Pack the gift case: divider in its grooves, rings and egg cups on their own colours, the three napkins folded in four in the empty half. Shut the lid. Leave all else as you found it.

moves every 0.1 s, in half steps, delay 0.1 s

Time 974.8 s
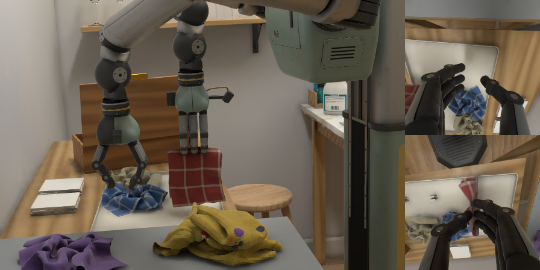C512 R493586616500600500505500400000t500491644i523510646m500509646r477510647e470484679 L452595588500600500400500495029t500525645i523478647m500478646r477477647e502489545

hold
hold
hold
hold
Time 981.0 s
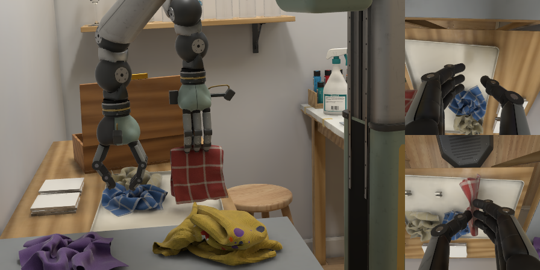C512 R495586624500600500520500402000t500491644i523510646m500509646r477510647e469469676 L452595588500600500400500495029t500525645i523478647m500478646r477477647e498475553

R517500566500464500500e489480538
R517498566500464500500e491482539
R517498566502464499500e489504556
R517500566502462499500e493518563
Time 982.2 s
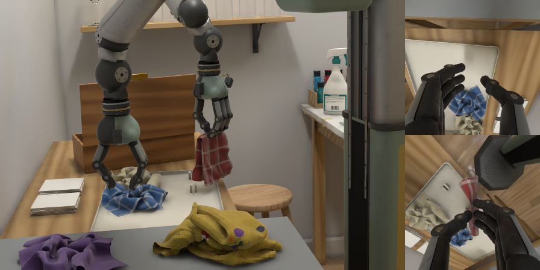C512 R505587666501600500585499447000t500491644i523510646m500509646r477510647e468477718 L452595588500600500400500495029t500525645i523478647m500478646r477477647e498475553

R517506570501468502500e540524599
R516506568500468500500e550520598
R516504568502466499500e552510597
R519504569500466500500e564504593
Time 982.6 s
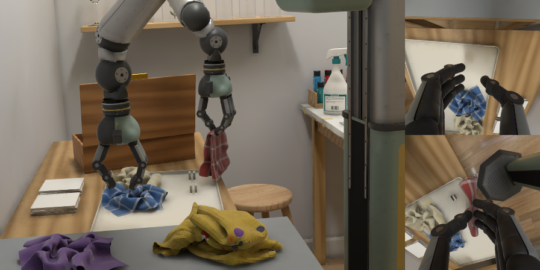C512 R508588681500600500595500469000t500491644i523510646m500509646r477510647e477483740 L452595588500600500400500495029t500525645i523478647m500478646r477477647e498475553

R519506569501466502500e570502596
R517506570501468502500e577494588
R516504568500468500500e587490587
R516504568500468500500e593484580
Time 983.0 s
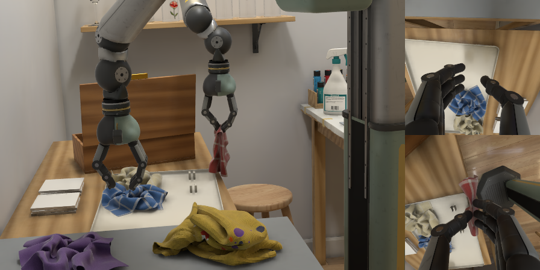C512 R512589697500600500600500494000t500491644i523510646m500509646r477510647e492483760 L452595588500600500400500495029t500525645i523478647m500478646r477477647e498475553

R514504572501470502500e593474572
R510502574501474502500
R506500574500480500500
R501498574500486500500
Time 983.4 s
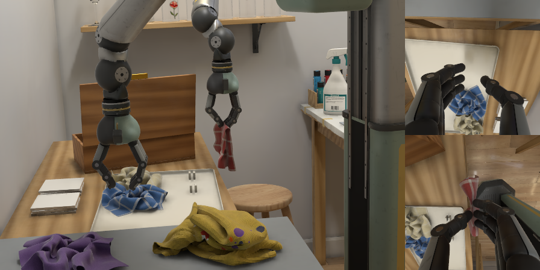C512 R514590712500600500599500515000t500491644i523510646m500509646r477510647e512478777 L452595588500600500400500495029t500525645i523478647m500478646r477477647e498475553

R501498574500488500500
R501498574500486500500
R499498575500486500500
R500498577502488499500
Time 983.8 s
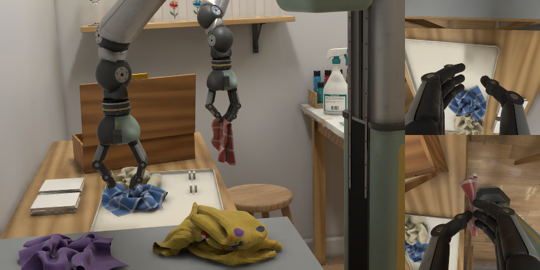C512 R514590728500600499597500526000t500491644i523510646m500509646r477510647e532470785 L452595588500600500400500495029t500525645i523478647m500478646r477477647e498475553

R499496575503490501500
R497494574501490502500e561480508
R493490572e552484504
R488486570500496500500e539488502
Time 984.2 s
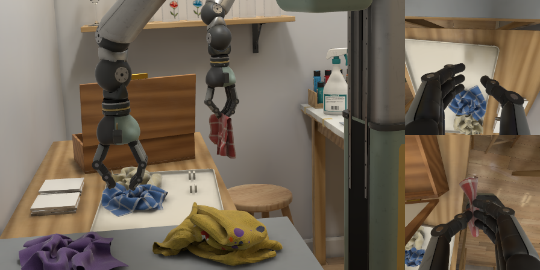C512 R513590745500600500594500534000t500491644i523510646m500509646r477510647e547464787 L452595588500600500400500495029t500525645i523478647m500478646r477477647e498475553

R484484572e530488500
R479482566e522492499
R470482559e509498500
R464482547
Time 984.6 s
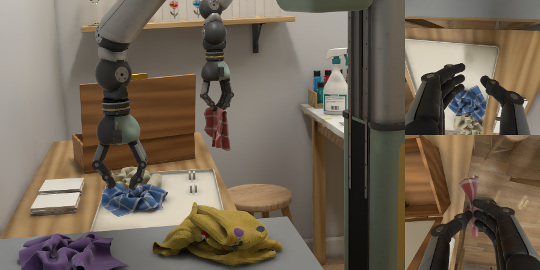C512 R509587761500600500594500535000t500491644i523510646m500509646r477510647e555461787 L452595588500600500400500495029t500525645i523478647m500478646r477477647e498475553

R456482537
R455484526
R466486516
R479490511
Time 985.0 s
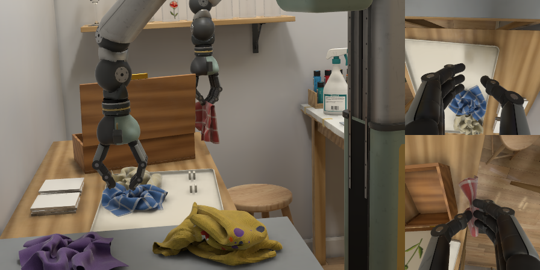C512 R500584770500600500594500535000t500491644i523510646m500509646r477510647e553462787 L452595588500600500400500495029t500525645i523478647m500478646r477477647e498475553

R491494505
hold
hold
hold
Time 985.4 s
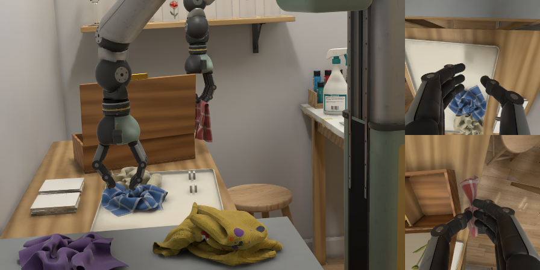C512 R497583771500600500594500535000t500491644i523510646m500509646r477510647e551462787 L452595588500600500400500495029t500525645i523478647m500478646r477477647e498475553

hold
hold
R503498496
hold
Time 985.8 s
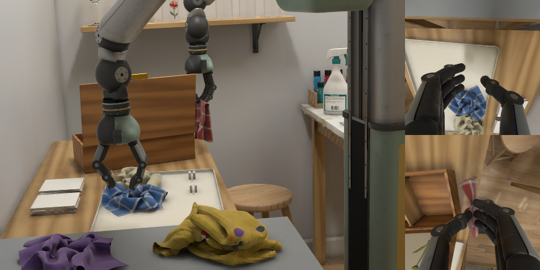C512 R497583771500600500594500535000t500491644i523510646m500509646r477510647e551462787 L452595588500600500400500495029t500525645i523478647m500478646r477477647e498475553

hold
R504498498
hold
hold
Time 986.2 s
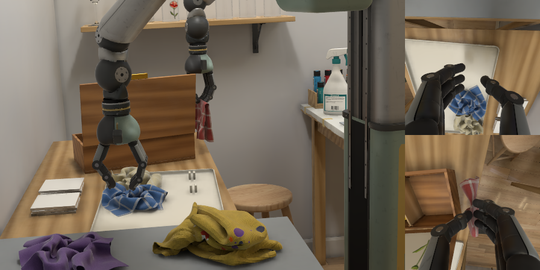C512 R497583771500600500594500535000t500491644i523510646m500509646r477510647e551462787 L452595588500600500400500495029t500525645i523478647m500478646r477477647e498475553

hold
hold
hold
hold
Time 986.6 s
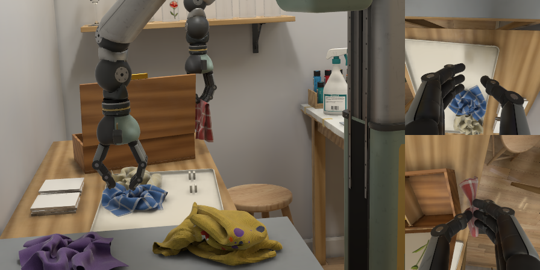C512 R497583771500600500594500535000t500491644i523510646m500509646r477510647e551462787 L452595588500600500400500495029t500525645i523478647m500478646r477477647e498475553

hold
hold
hold
hold
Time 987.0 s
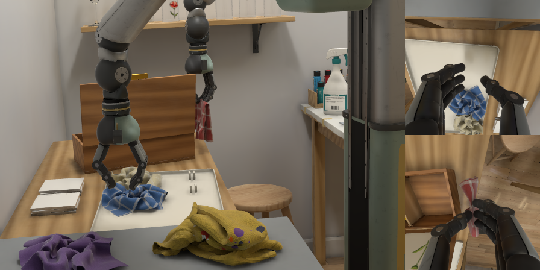C512 R497583771500600500594500535000t500491644i523510646m500509646r477510647e551462787 L452595588500600500400500495029t500525645i523478647m500478646r477477647e498475553

hold
hold
hold
hold
R495500496
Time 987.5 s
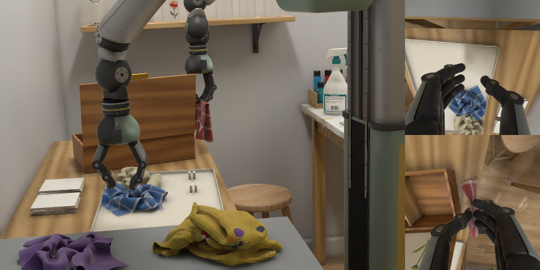C512 R497583771500600500594500535000t500491644i523510646m500509646r477510647e551462787 L452595588500600500400500495029t500525645i523478647m500478646r477477647e498475553

R484502491
R471504484
R460506481
R454508477
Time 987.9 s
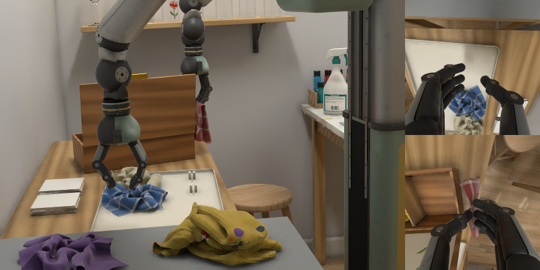C512 R492584769500600500594500535000t500491644i523510646m500509646r477510647e547463787 L452595588500600500400500495029t500525645i523478647m500478646r477477647e498475553

R454508477
R455508476
R457508480
R463512481
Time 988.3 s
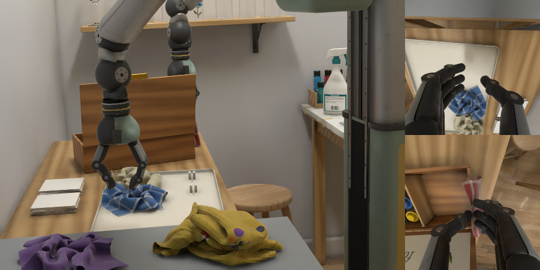C512 R481586764500600500594500535000t500491644i523510646m500509646r477510647e537467786 L452595588500600500400500495029t500525645i523478647m500478646r477477647e498475553

R466514484
R470516487
R470518487
R472520486
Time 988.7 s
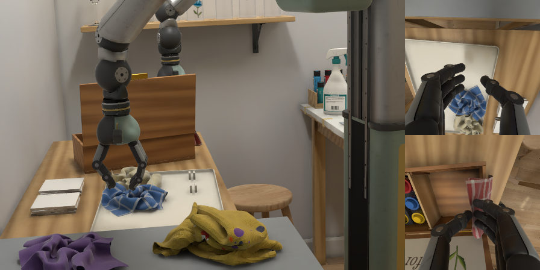C512 R474590761500600500594500535000t500491644i523510646m500509646r477510647e528470784 L452595588500600500400500495029t500525645i523478647m500478646r477477647e498475553

R472518486
R474518489
R476520490
R481520490
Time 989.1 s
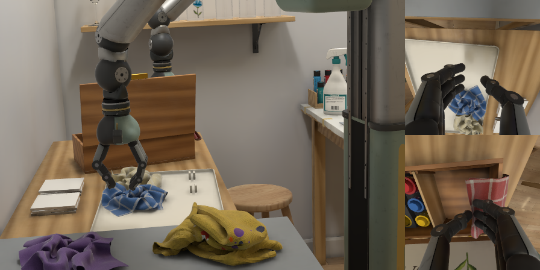C512 R467595759500600500594500535000t500491644i523510646m500509646r477510647e520473781 L452595588500600500400500495029t500525645i523478647m500478646r477477647e498475553

R481520490
R484520491
R485520492e468508483
R485520492
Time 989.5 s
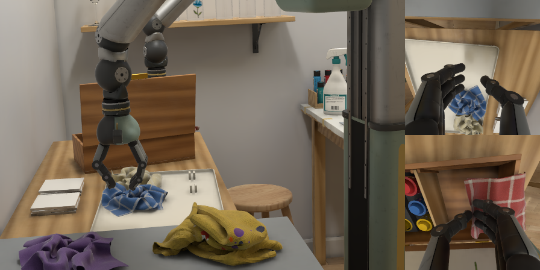C512 R463600757500600500594500535000t500491644i523510646m500509646r477510647e514476778 L452595588500600500400500495029t500525645i523478647m500478646r477477647e498475553

R485516492
R490514494
R493508495
hold
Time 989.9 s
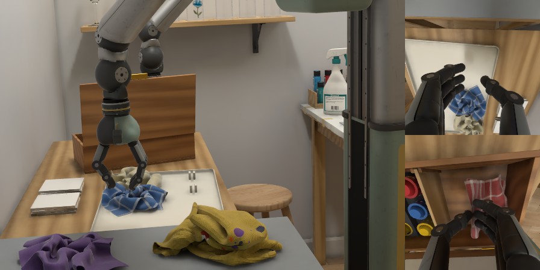C512 R460604756500600500594500535000t500491644i523510646m500509646r477510647e509478775 L452595588500600500400500495029t500525645i523478647m500478646r477477647e498475553

hold
hold
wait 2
R499504498
R496508497
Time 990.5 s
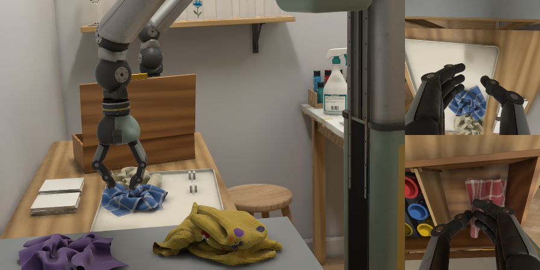C512 R460604756500600500594500535000t500491644i523510646m500509646r477510647e508478774 L452595588500600500400500495029t500525645i523478647m500478646r477477647e498475553

R493514495
R492518493
R492520493
R493520495
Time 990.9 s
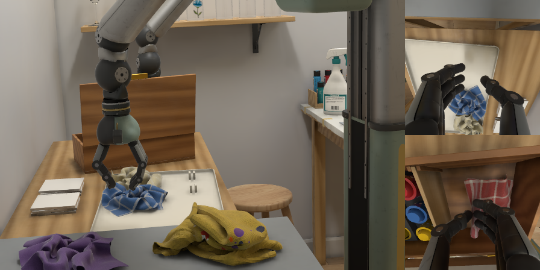C512 R457608755500600500593500535000t500491644i523510646m500509646r477510647e506480772 L452595588500600500400500495029t500525645i523478647m500478646r477477647e498475553

R494522497
R496518497
R498514496
R501510497
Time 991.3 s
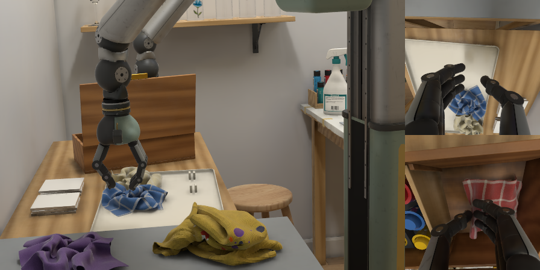C512 R456613754500600500593500536000t500491644i523510646m500509646r477510647e503483770 L452595588500600500400500495029t500525645i523478647m500478646r477477647e498475553

hold
hold
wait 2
Rt500496501i500502501m500502501r500501500
R502498499t500491501i500505500m500507501r500505500
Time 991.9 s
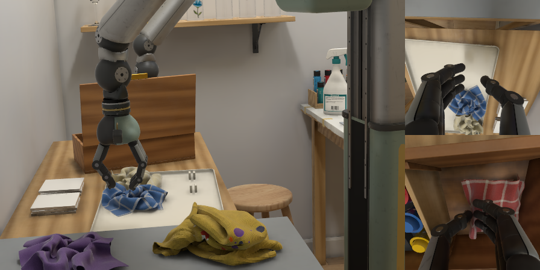C512 R456614754500600500593500535000t500491644i523510646m500509646r477510647e502484769 L452595588500600500400500495029t500525645i523478647m500478646r477477647e498475553

Rt500486501i500508500m500511501r500508500
Ri500509500m500510500r500509500
Rt500493500
hold
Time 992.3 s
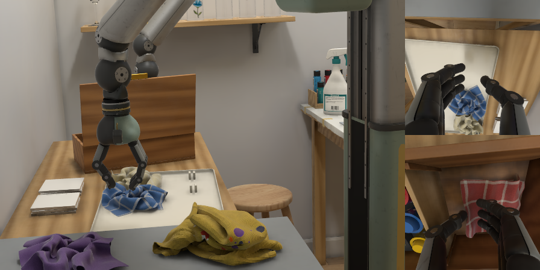C512 R456614754500600500594500535021t500479645i523517647m500519647r477517647e502484769 L452595588500600500400500495029t500525645i523478647m500478646r477477647e498475553

Rm500501500
hold
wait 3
R502492499
R502486499
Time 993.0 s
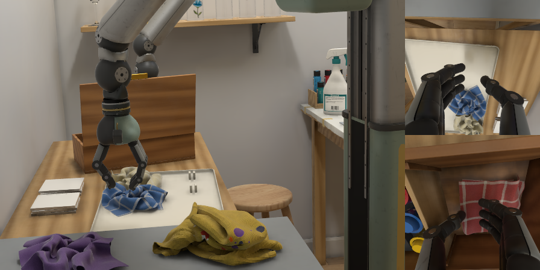C512 R456614754500600500593500535025t500478645i523520647m500520647r477520647e502484769 L452595588500600500400500495029t500525645i523478647m500478646r477477647e498475553

R502478499
R502472499
R504470498
R504470498
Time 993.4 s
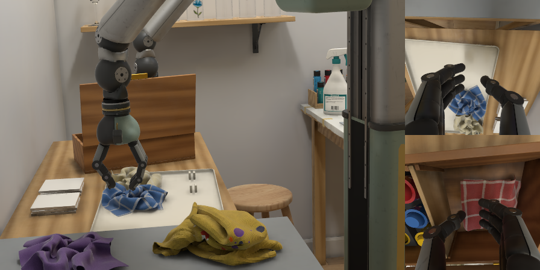C512 R456611754500600500594500535025t500478645i523520647m500520647r477520647e504482770 L452595588500600500400500495029t500525645i523478647m500478646r477477647e498475553

R508462502
R515454508
R522446511
R527442513
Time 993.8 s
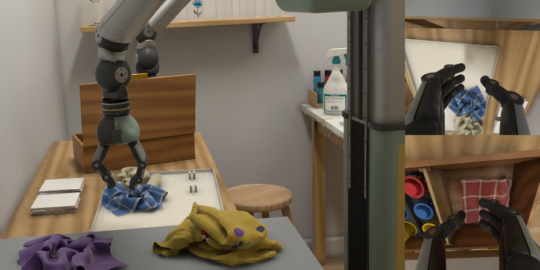C512 R457603755500600500594500535025t500478645i523520647m500520647r477520647e508478774 L452595588500600500400500495029t500525645i523478647m500478646r477477647e498475553

R524450510
R517466507
R508482502
hold
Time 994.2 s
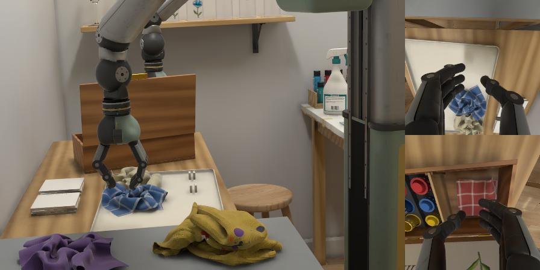C512 R461593758500600500594500535025t500478645i523520647m500520647r477520647e515473779 L452595588500600500400500495029t500525645i523478647m500478646r477477647e498475553

hold
hold
R516496505
R531494511 L503498501500502500500
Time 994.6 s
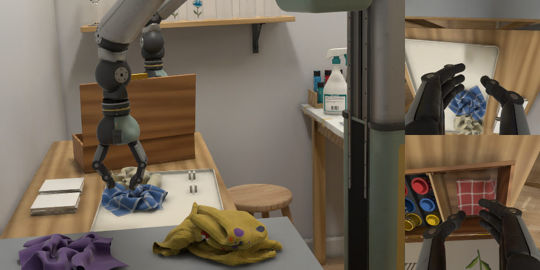C512 R461592758500600500593500536025t500478645i523520647m500520647r477520647e516473779 L452595588500600500400500495029t500525645i523478647m500478646r477477647e498475553

R552492520 L502500504500504500500
R569490527 L503500505501506502500
R584490530 L501500506501508502500
R587490523 L499500507500508500500
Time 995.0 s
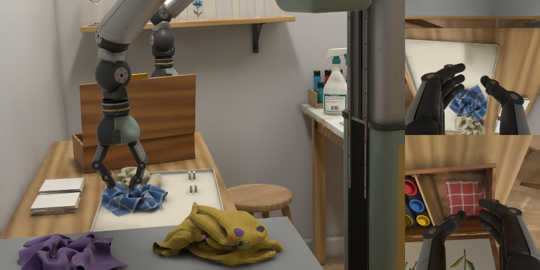C512 R472591762500600500594500535025t500478645i523520647m500520647r477520647e525471783 L452595589500600500400500498029t500525645i523478647m500478646r477477647e498475553

R595494512 L498504510500510500500
R599498499e570482512 L499504512500512500500e498514513
R599500490e566484510 L499504512500514500500e498516513
R595500478e557484506 L498504513500514500500e497512515
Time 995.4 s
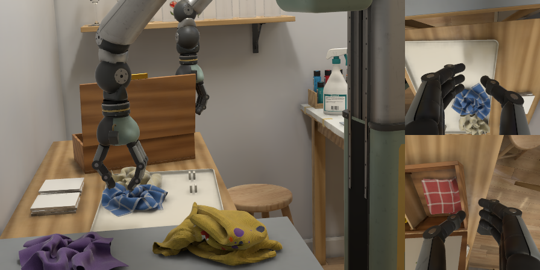C512 R491590765500600500594500535025t500478645i523520647m500520647r477520647e541466787 L451596591500600500400500506029t500525645i523478647m500478646r477477647e497476556

R583502460e538488502 L499504514500514500500
R568500441 L499504514500516500500
R546500421500502500500 L498504513500516500500
R533500405500506500500 L496506514500514500500
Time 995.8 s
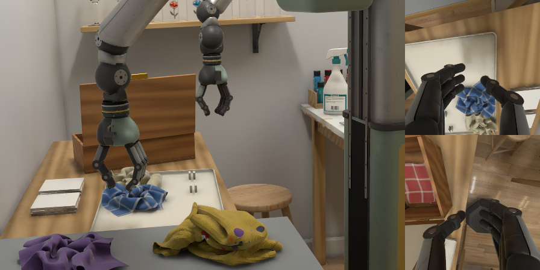C512 R509590757500600500594500535025t500478645i523520647m500520647r477520647e550463787 L451597595500600500401500517029t500525645i523478647m500478646r477477647e496478559

R517498400500512500500 L496506514501514502500
R511498399499516498500 L499504514501514502500
R507498394500518500500 L499504514500516500500
R505498395500520500500 L499504514500514500500e498512517
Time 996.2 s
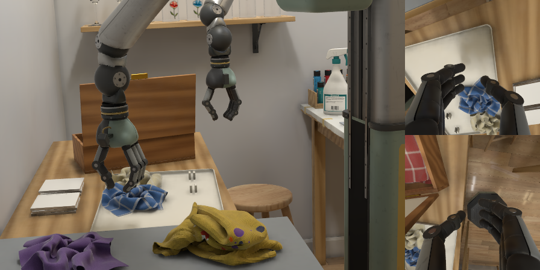C512 R514590736500600500596500528025t500478645i523520647m500520647r477520647e539467786 L449599598500600500404500528029t500525645i523478647m500478646r477477647e495478562

R503500396498522501500 L499504514500514500500e500516513
R502498399498524501500 L500504513500514500500e500514513
R497498406500528500500e381544435 L500504513500514500500e498510517
R492498413500532500500e385538425 L499504514500516500500
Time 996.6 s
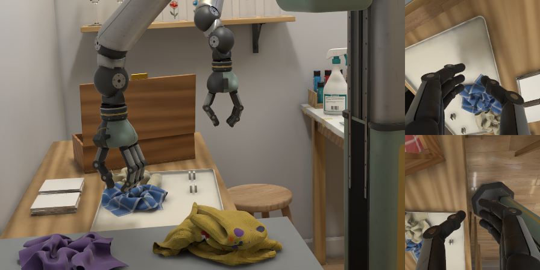C512 R514590714500600500599500512025t500478645i523520647m500520647r477520647e516477778 L449600601500600500408500538029t500525645i523478647m500478646r477477647e495481565

R486500423500536500500 L499504514500516500500
R485500431500538500500 L499502514500514500500
R483500430500540500500 L499502514501514502500
R483500430500540500500 L499504514501514502500
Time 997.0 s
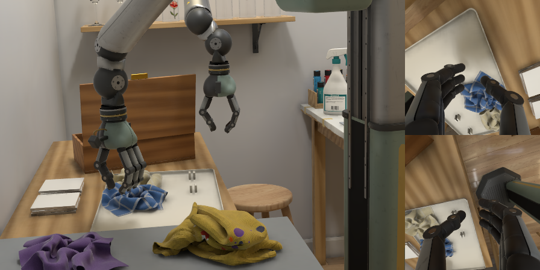C512 R511591697500600500599500486025t500478645i523520647m500520647r477520647e494485762 L448601605500600499413501549029t500525645i523478647m500478646r477477647e494482569

R483498430500540500500 L498504513500514500500
R484498432498540501500 L498504513500514500500
R483500430498540501500e459512427 L499504514500516500500e501516515
R484500432500538500500 L499504514500516500500e502518517
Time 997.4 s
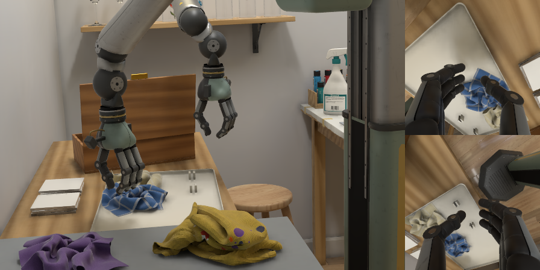C512 R507591682500600500591500458025t500478645i523520647m500520647r477520647e482490746 L447602608500600500418500558029t500525645i523478647m500478646r477477647e494482573

R480500433500538500500 L500504513502514499500e501514518
R480502438500540500500 L500502513500514500500
R479506443500540500500 L500502516500514500500
R475510450500538500500 L499504514500514500500
